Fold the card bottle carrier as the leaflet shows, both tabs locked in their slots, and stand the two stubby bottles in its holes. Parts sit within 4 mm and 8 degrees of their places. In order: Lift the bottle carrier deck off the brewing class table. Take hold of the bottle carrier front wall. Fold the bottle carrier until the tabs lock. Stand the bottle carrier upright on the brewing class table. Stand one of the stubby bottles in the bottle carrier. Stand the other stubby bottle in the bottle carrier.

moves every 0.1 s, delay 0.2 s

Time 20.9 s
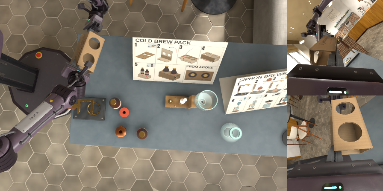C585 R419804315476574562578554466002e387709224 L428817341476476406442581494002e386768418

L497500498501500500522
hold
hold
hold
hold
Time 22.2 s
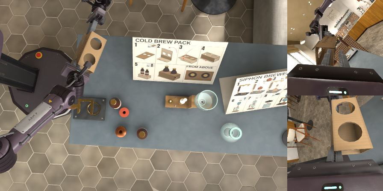C585 R421807316489577563577547457002e385712220 L433820355475476406443582494037e391765417

R502547516494523482500
R504551518493521481500
R507550516493520481500e517552535 L499500500
R508546511493517482500e509557533
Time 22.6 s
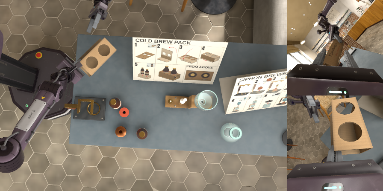C585 R422826322530579553565523428002e391728227 L433820358475476406443582494056e391765417

R509540505494514485500
R508534502495511488500
R504528502497506492500
R499523502e497520512
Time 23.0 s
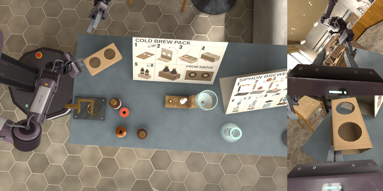C585 R427845326559573535549502413002e394748240 L433820358475476406443582494056e391765417

R498516500e495517502
R498510499e496512499
R499507499e496511499
R499507499e496510498
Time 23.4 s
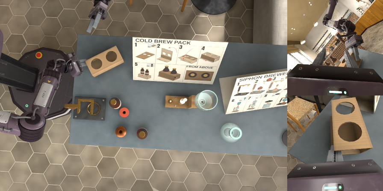C585 R427855327564571531546498411002e393755243 L433820358475476406443582494056e391765416

R499508499e496510499
R499509499e496510500
hold
hold
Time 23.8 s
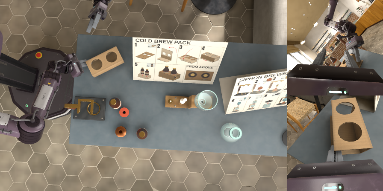C585 R427855327564570532546499411002e391758241 L433820358475476406443582494056e391765416

R498506499
R498504499499500500520
hold
hold
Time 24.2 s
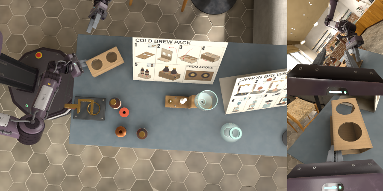C585 R427855327564570532546499411002e391758240 L433820358475476406443582494056e391765416

hold
hold
hold
hold
hold
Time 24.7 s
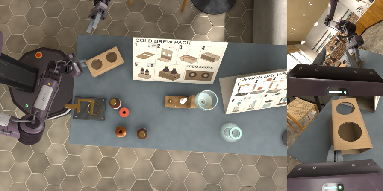C585 R427855327564570532546499411002e391758240 L433820358475476406443582494056e391765416

R500499501
hold
hold
hold
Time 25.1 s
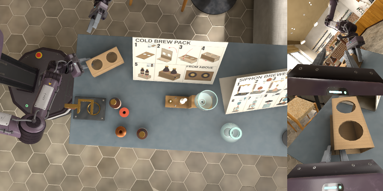C585 R427856327564571531546498411022e391758241 L434820359475476406443582494056e391765416

hold
R488487494 L500489496500495480500
R479474489 L500478493499491459507
R480460488500502500500 L501473491499491451500
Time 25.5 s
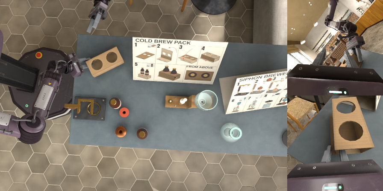C585 R425854326563571531546498411022e391757239 L434819358475479405454588492056e390763419

R486449489500504501512 L503474487499492450512
R496441487500505501500 L505476482499494450500
R505438482500506501526 L507478479500497451505
R513439475500507501500 L508479476500499451500
